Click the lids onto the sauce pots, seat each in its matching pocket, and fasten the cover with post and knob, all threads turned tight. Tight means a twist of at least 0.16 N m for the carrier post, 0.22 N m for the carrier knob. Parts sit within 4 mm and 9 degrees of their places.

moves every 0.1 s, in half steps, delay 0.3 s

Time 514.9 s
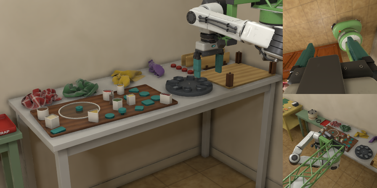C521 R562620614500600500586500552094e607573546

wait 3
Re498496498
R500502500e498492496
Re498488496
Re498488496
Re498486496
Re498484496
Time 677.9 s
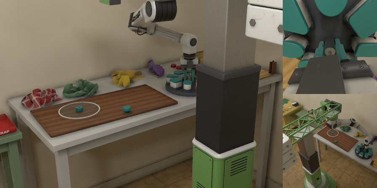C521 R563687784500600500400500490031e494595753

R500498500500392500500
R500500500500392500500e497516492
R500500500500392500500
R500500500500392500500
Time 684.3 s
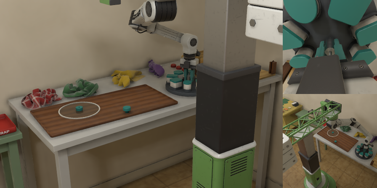C521 R563687784500600500412500547030e495592755

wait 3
R500502500
R500504500
hold
hold
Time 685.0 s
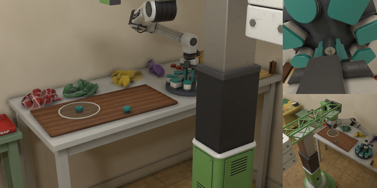C521 R563687784500600500412500548033e495592755

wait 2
Re504496500
R500500500e506492497
Re508488495
Re510488495
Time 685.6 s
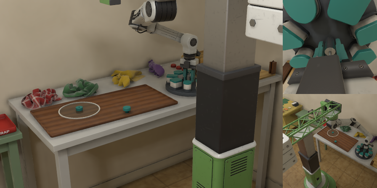C521 R563687784500600500412500548033e495592755

R500498498e508488497
Re504492498
hold
hold
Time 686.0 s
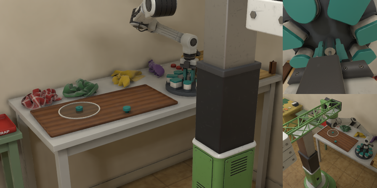C521 R563687784500600500412500548033e496590754

hold
hold
R500484500
R500468500
R500438500
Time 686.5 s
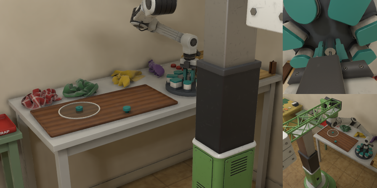C521 R563687784500600500412500548033e497589754

R498416500
R490410495500496500500e468444507
R477424486498490500500e458448500
R452456476498480500500e443468487
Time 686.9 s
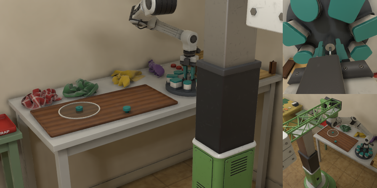C521 R563681784500600500412500548033e495586754

R431490466500472500516e429488474
R414508456500464500500e418494463
R407512452500460500500
R401514451498460500500
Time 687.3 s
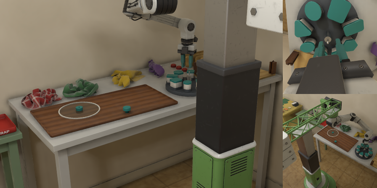C521 R558665781500600500409500541033e486576754

R401516449498460500500
R401516449500460500500e418496435
R403514450500460500500e424492433
R403512450500460502500e425496424
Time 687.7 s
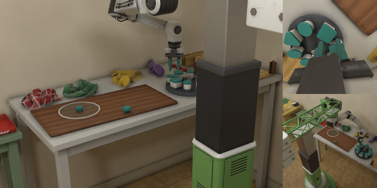C521 R539668772500600500401500514038e468576745

R403514448498460500500e428500416
R401514451498460500500
R401514451500460500500
R401514451500460502500
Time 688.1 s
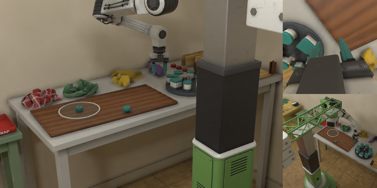C521 R518671761500600501401500485049e451575730

R403514450500460500500
R401514451498462500500
R401514451500462500500
R401514451500460502500e471486406
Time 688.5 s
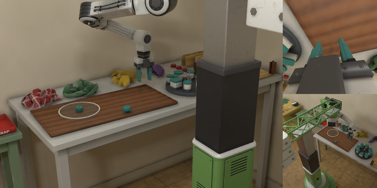C521 R497674751500600500410500457049e437575710

R403514450500460500500e480488411
R403514448498460500500
R401514451500460500500
R401514451500460500500
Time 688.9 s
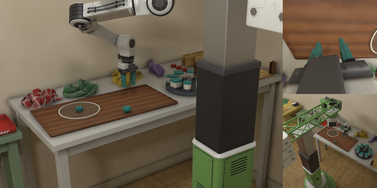C521 R476677740500600500426500433049e430573689

R401514451500460500500
R403514450500460502500
R403516450500460502500e505498439
R403518450500460500500e512518433
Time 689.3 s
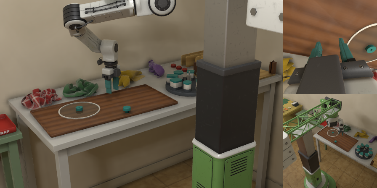C521 R455680730501600500449500414049e427572670

R401520451500460500500e518536432
R409524452500462500500e519538444
R420526459500468500500e515530467
R443526473500478500500e509522487
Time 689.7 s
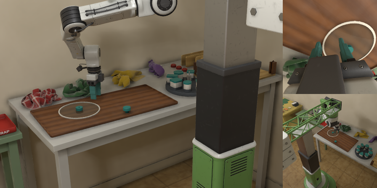C521 R434684719500600500476500403049e429573655

R469524485500486502500e506518497
R489514493
hold
hold
